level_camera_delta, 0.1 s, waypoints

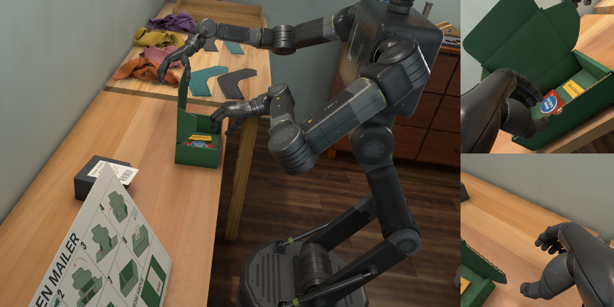R -112 633 1440, 8 88 -47, -99 1 -16, 66, tips 15 6 125, 20 88 125, 4 88 125, -12 87 122, -27 90 109. L 66 683 1228, -34 94 4, 93 34 -11, 26, tips 15 -26 125, 21 -67 125, 4 -67 125, -13 -68 122, -28 -70 109. Base. Camera 1580, 7 53 84, 99 -13 0

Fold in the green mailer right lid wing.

R490500480497488500499t500500500i501500501r500500500 L501500500500500500499t500500500i500500500m500499500l500500500 B500499500
